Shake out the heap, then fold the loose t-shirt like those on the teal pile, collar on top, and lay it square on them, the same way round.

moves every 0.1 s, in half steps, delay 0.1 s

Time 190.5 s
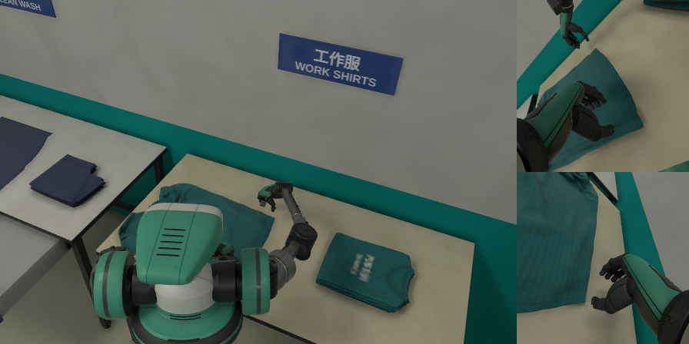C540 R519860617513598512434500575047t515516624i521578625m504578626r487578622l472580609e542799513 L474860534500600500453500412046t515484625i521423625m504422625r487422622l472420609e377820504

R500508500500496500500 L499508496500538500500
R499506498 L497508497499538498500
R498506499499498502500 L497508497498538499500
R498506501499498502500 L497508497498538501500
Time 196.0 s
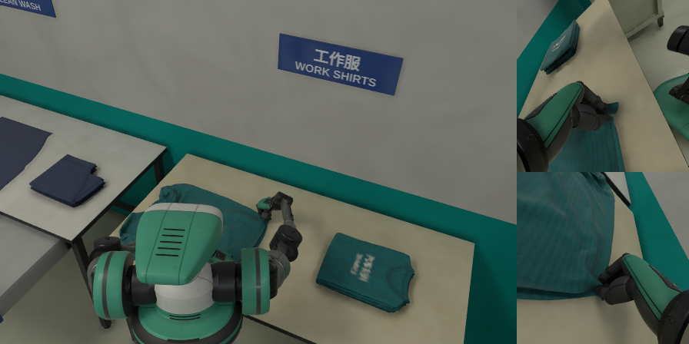C540 R516877615507599510428498569000t514536625i521552626m502550627r487547622l472549609e531806516 L473876530501600500401501517000t515461625i522449626m504451625r488453622l472451610e372812508

R482428503508504512500 L485430506500492492500
R483426505508504512500 L483432507497492490500
R483428505508504512500 L483432507497492490500
R483430505508504512500 L483432507497492490500
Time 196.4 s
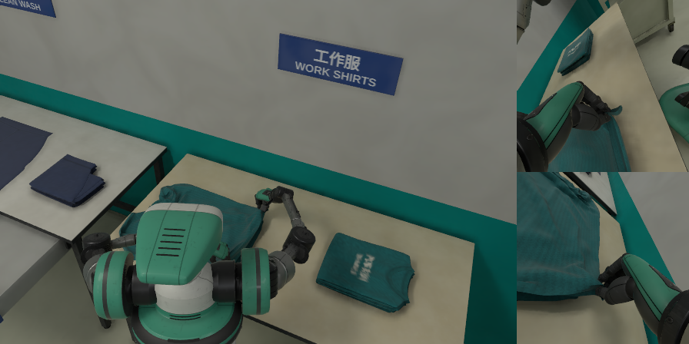C540 R512862616499599516431488571000t514536625i521552626m502550627r487547622l472549609e541802512 L469861532508600500401508511000t515461625i522449626m505451625r488453622l472451610e364806507

R483430507508504512500 L484432509497492490500
R477424508509504512500 L476426511499490490500
R470418510512504513500 L468418513501490489500e459468486
R466414513512504513500e513478501 L464414514501490487500i495527486e458466484
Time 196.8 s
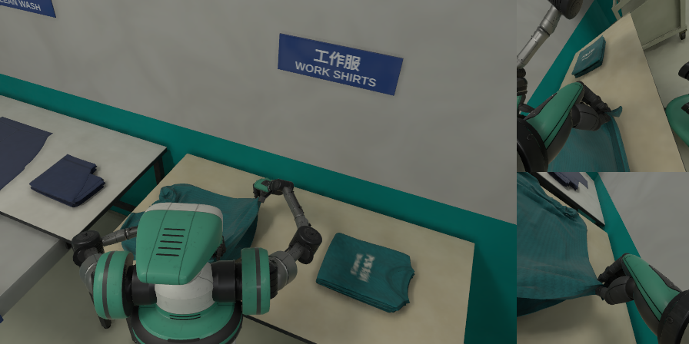C540 R507847618491597522434478572000t514536625i521553626m502550627r487547622l472549609e546800510 L465846534515599500401515505000t515461625i522449626m505451625r488453622l472451610e357802505

R468420513512502513500e507478504 L466420513499492490500
R479450508 L479450508500496494500
L493482504
R500498500501500502500
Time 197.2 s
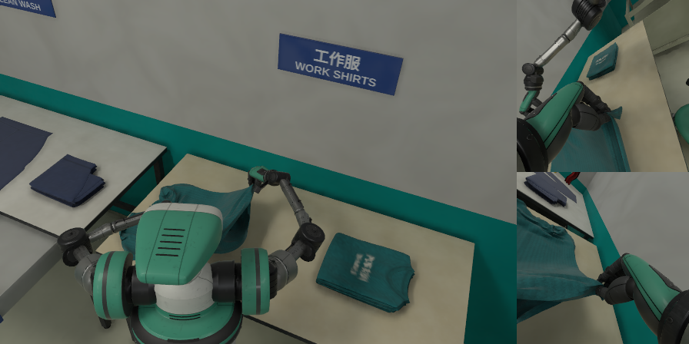C540 R501831621484594530438467571000t514537625i521553626m502550627r487547622l472549609e548796510 L459831537522598502402522499000t515461625i522449626m505451625r488453622l472451610e350796502

hold
hold
hold
hold
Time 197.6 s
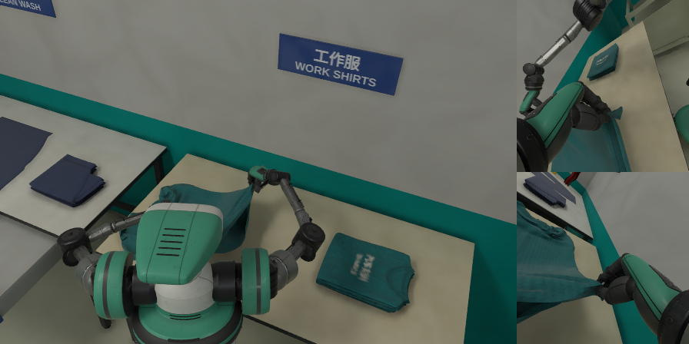C540 R501831621483594530438466571000t514537625i521553626m502550627r487547622l472549609e548796510 L459831537522597501402522500000t515461625i522449626m505451625r488453622l472451610e350796502

hold
hold
hold
R500500500
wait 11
R487464506505502505500 L485464504500496494500
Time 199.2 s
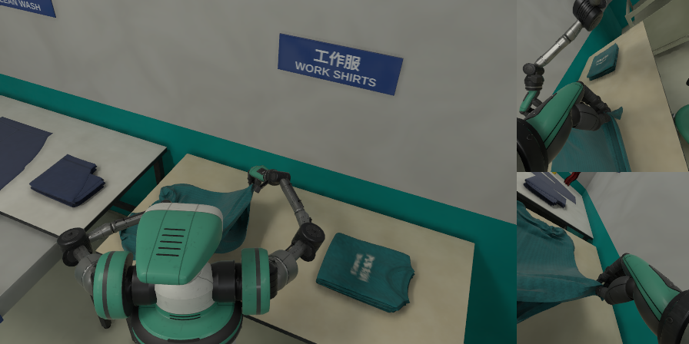C540 R501831621483594530438466571000t514537625i521553626m502550627r487547622l472549609e548796510 L459831537522598501402522500000t515461625i522449626m505451625r488453622l472451610e350796502

R472430512509504510500 L469428508499492490500
R464412514512504513500 L461412511501490487500
R464414514512502513500 L461414511501490487500
R467414515512502513500 L462414513501490489500
